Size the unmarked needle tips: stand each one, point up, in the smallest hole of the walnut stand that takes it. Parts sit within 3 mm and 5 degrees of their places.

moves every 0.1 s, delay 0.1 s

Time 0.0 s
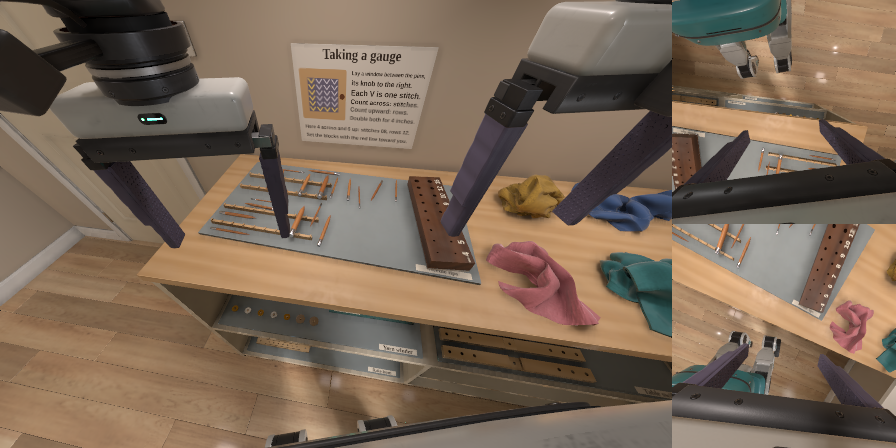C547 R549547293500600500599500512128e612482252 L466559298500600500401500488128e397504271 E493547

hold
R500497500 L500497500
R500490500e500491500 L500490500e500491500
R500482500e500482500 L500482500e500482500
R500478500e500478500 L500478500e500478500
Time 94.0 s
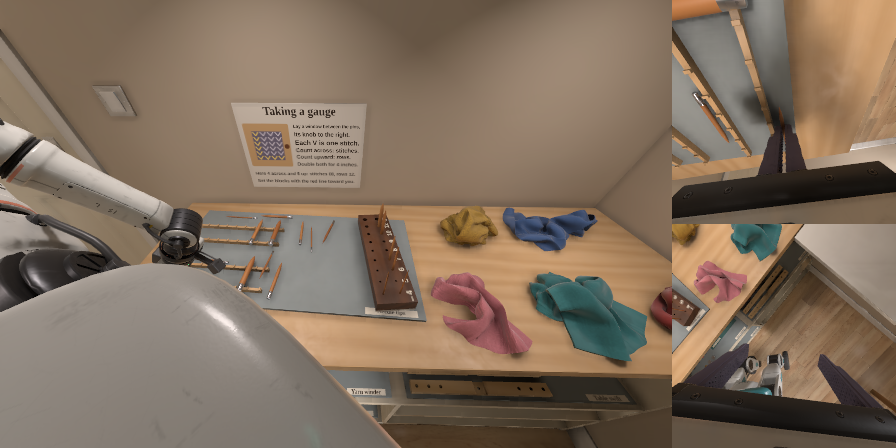C541 R587557220507599513551508414128e593505138 L393631332450587504492500400006e392511306 E542541

L509459501500492494500
L513457502500490492500
L517459503500489491500
L521462503499489491500
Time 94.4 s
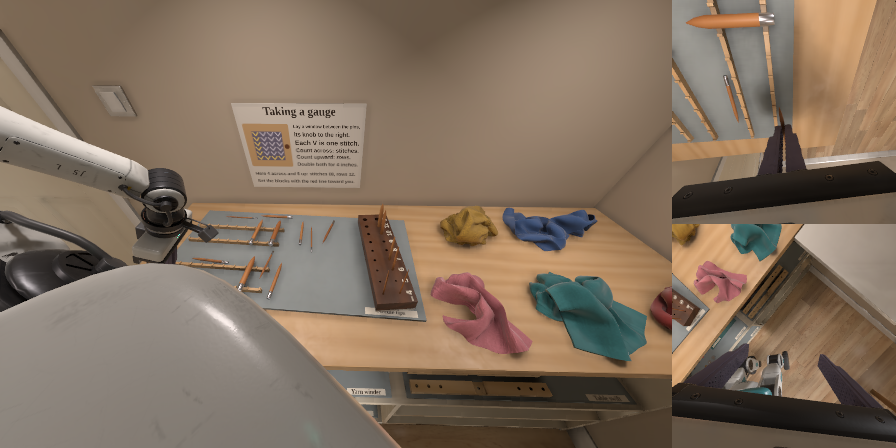C541 R587557220507599513551508414128e593505138 L397613333459591499504501400006e393499294 E542541

L524463504498490491500e497495481
L528465505498491490500
L531467505498491489500
L534469505498491489500
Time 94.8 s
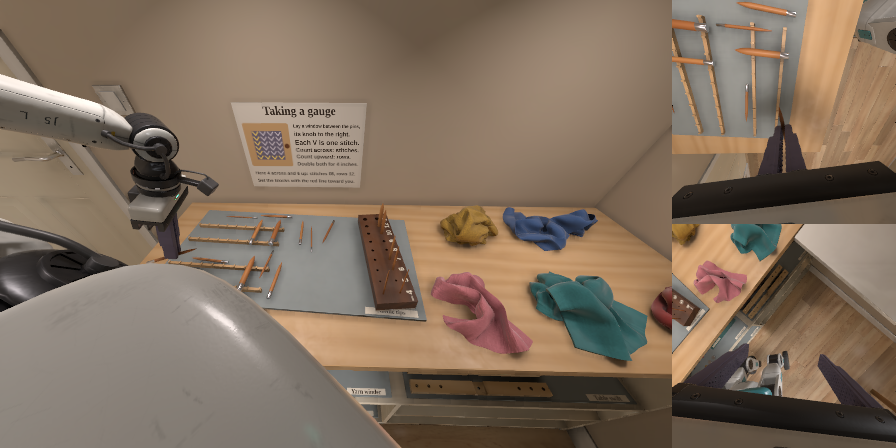C541 R587557220507599513551508414128e593505138 L409597335473596493518498402006e392495285 E542541

L537472505498492489500
L539474506497493489500
L541476507497493488500
L543478507497494487500
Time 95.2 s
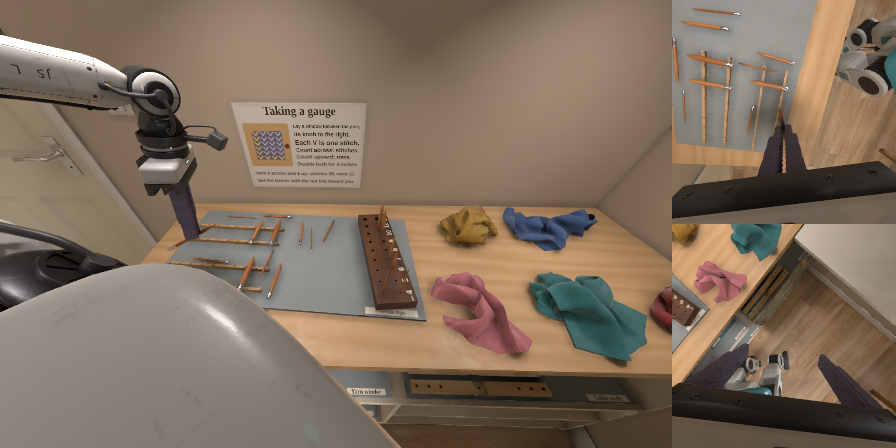C541 R587557220507599513551508414128e593505138 L425584337491599487529490405006e391496285 E542541

L545480506498495487500
L546482506498496487500
L546484507498497487500
L547487508499497486500
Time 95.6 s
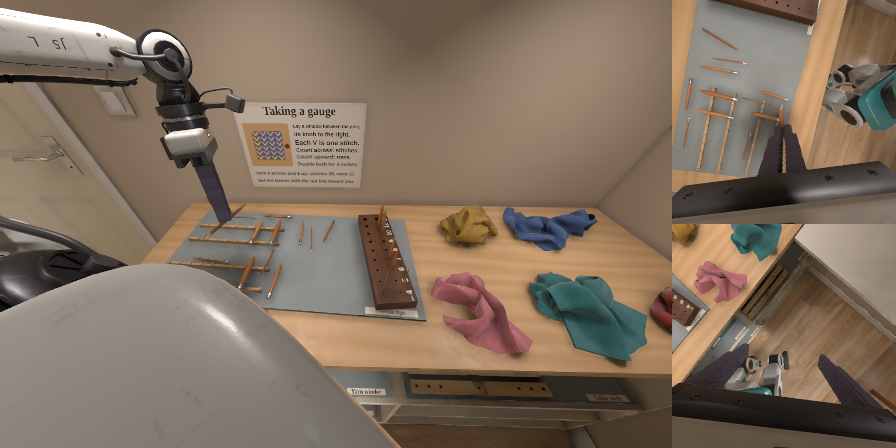C541 R587557220507599513551508414128e593505138 L445575340510598484533481407006e391499292 E542541

L548489508500498486500
L548491508500499486500
L548493507501500485500
L547496507502500485500
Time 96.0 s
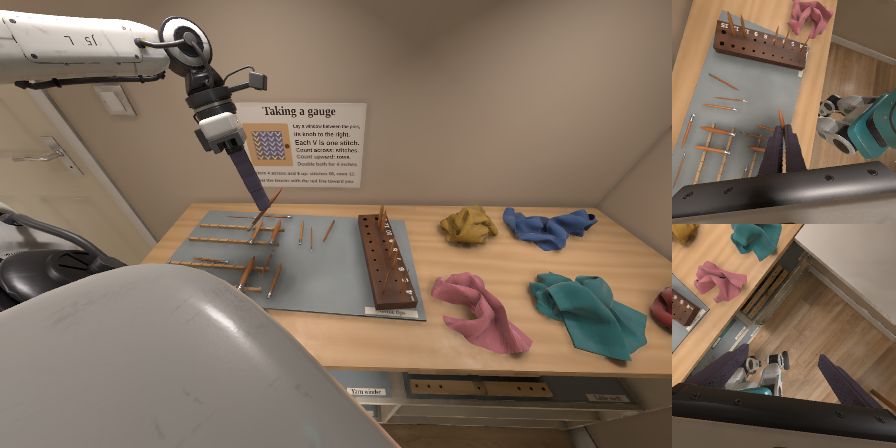C541 R587557220507599513551508414128e593505138 L466571343531594484530474408006e392505301 E542541

L547498507502501486500
L546500507503501486500
L545503508504501486500
L543506507505502487500
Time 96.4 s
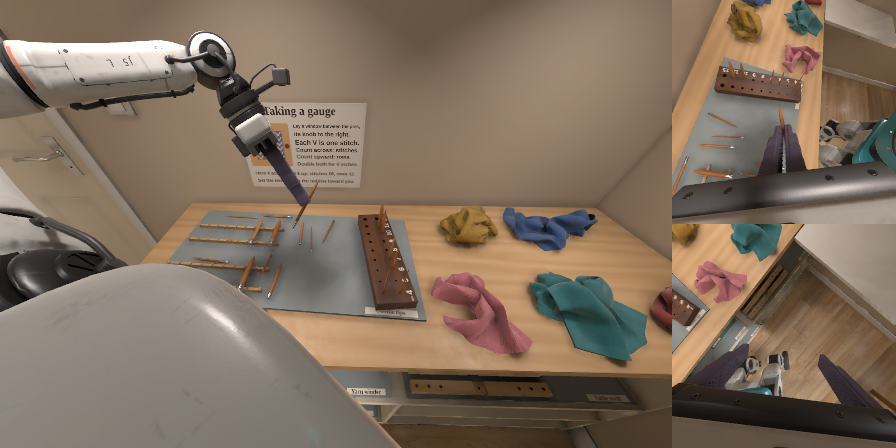C541 R587557220507599513551508414128e593505138 L487570346549586486523472407006e393514309 E542541

L542508507506502487500
L540510507506502487500
L538513506507502487500
L536517506508502488500
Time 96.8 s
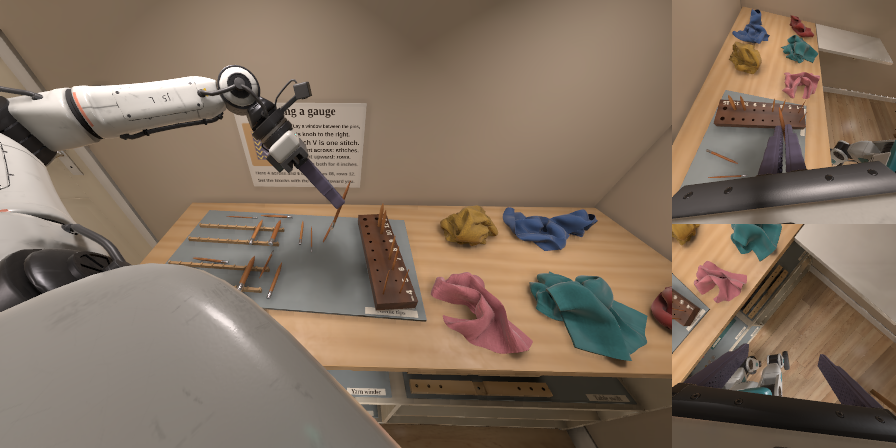C541 R587557220507599513551508414128e593505138 L505574349564576491515476404006e396526317 E542541

L533519505508502489500
L529522505508501489500
L526525505509501489500
L523527504509501489500
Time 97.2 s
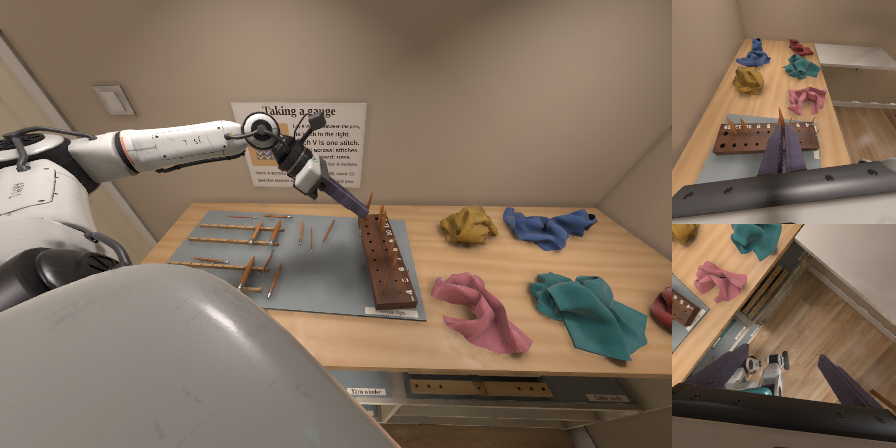C541 R587557220507599513551508414128e593505138 L517582351575566496509484402006e399539321 E542541

L519531503509501490500
L514534502509501491500
L509535502508500492500
L505530501505499496500
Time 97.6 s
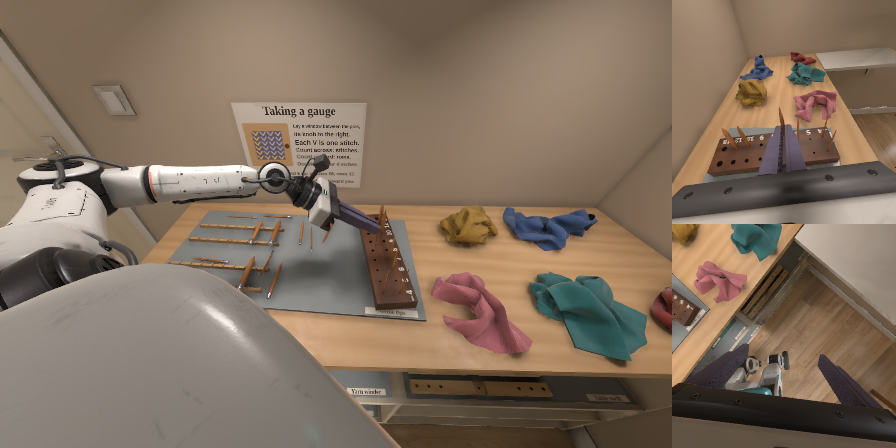C541 R587557220507599513551508414128e593505138 L526596353585552503506497400006e400549322 E542541

L502523500502500499500
L500514500
L500508500
hold
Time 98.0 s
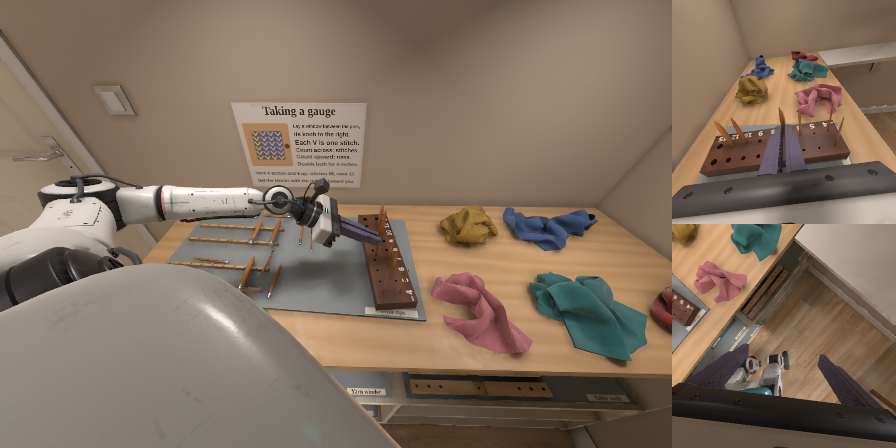C541 R587557220507599513551508414128e593505138 L527605353587550505506500400006e401556321 E542541

hold
hold
L500504500
L500508500
L500508500
